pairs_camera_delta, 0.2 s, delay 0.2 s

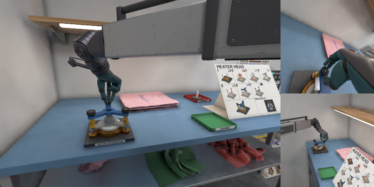R -137 23 552, -3 96 26, 33 -24 91, 28, tips 7 26 121, 24 68 123, 6 70 123, -7 28 66, -17 30 57. Base. Camera 291, 2 -96 -26

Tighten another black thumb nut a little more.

position x=+14 y=-45 z=-23 rotation rx=+0.3 ry=-6.5 rz=-1.8 grip=+31 thumb thumb_x=+8 thumb_y=-16 thumb_z=+1 index index_x=+0 index_y=+19 index_z=+0 middle middle_x=+0 middle_y=+16 middle_z=-1 ring ring_x=-1 ring_y=+2 ring_z=+9 little little_x=-1 little_y=+2 little_z=+12 | base forward=+0 left=+0 turn_left=+0.0
